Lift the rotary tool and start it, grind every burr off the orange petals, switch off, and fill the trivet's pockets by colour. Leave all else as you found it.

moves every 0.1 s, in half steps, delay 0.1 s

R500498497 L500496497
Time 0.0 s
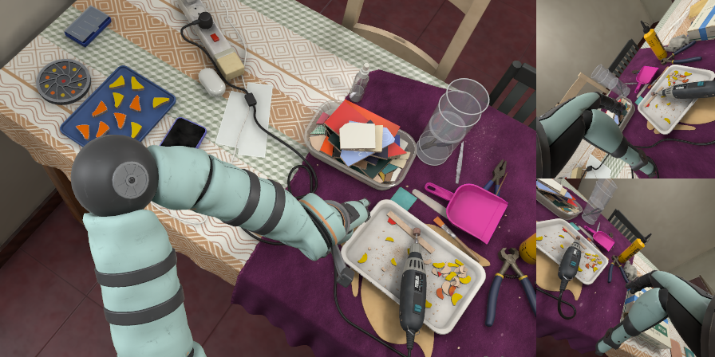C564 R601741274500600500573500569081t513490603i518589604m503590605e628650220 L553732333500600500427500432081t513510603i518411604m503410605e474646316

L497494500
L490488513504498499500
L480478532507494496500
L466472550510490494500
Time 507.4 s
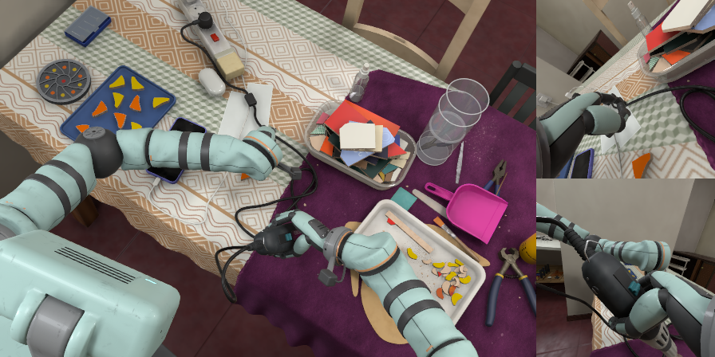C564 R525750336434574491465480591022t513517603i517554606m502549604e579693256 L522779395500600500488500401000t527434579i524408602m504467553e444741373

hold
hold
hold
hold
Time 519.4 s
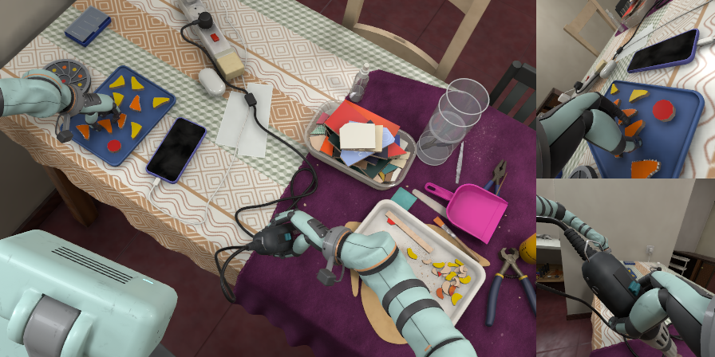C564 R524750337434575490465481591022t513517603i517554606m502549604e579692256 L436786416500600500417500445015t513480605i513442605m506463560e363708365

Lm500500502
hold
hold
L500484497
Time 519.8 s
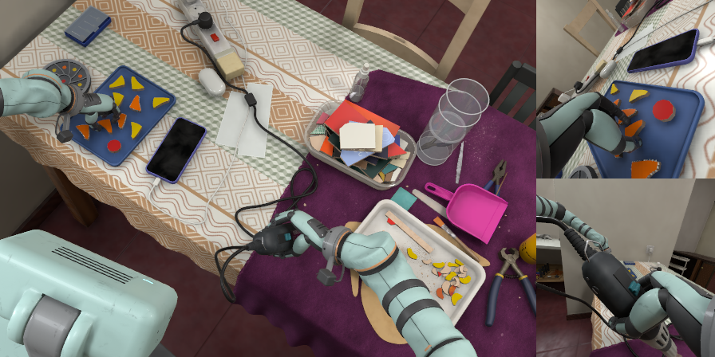C564 R524750337434575490465481591022t513517603i517554606m502549604e579692256 L436786416500600500417500445014t513480605i513442606m505464562e363708365

L500472497
L500460497
L499454498
L497468497
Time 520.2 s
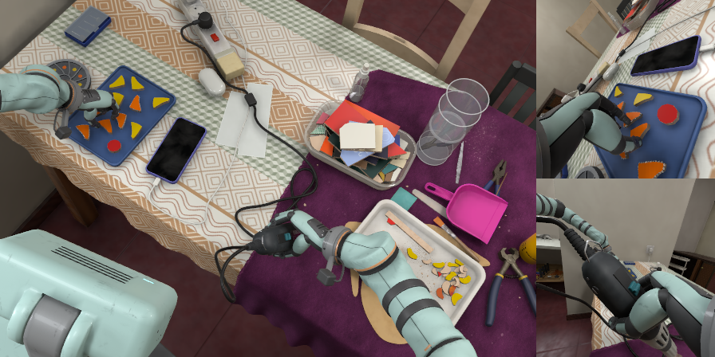C564 R524750337434575490465481591022t513517603i517554606m502549604e579692256 L436781416500600500417500445014t513480605i513442606m505464562e363704365

L499486496
hold
hold
hold
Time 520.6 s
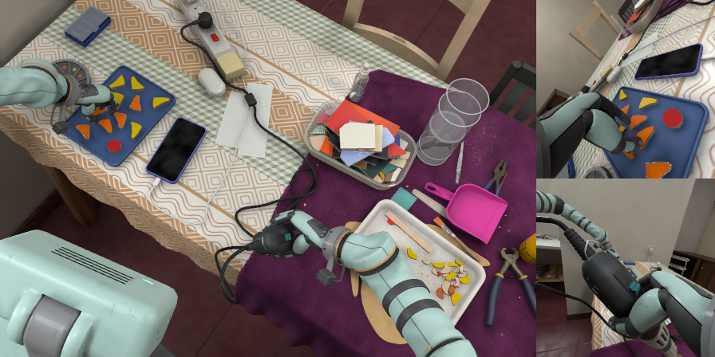C564 R525750337434575490465481591022t513517603i517554606m502549604e579692256 L436777416500600500417500445014t513480605i513442606m505464562e363701364

hold
Le492530496
Re500502503 L500496497e485552492
Le485562492
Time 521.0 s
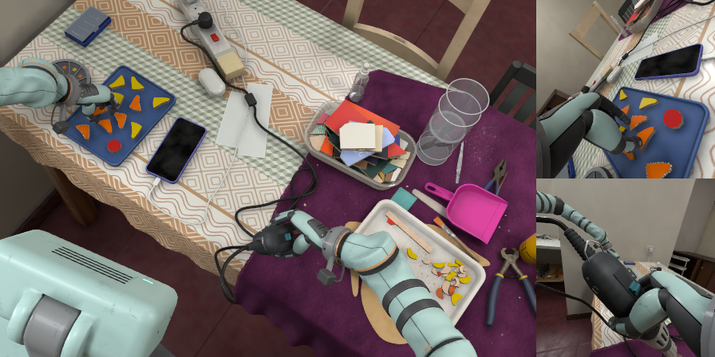C564 R525750337434575490465481591022t513517603i517554606m502549604e579692256 L436777416500600500417500445014t513480605i513442606m505464562e363703364

Le484570487
Le486580483
Le494572487
hold
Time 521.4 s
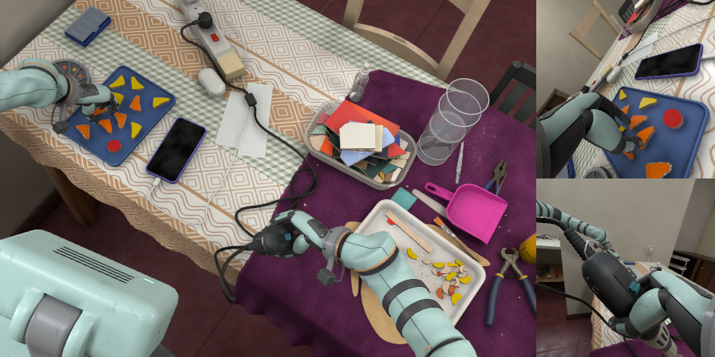C564 R525750337434575491465481591022t513517603i517554606m502549604e579692256 L436777416500600500417500445014t513480605i513442606m505464562e359720360

hold
L500496497
hold
hold
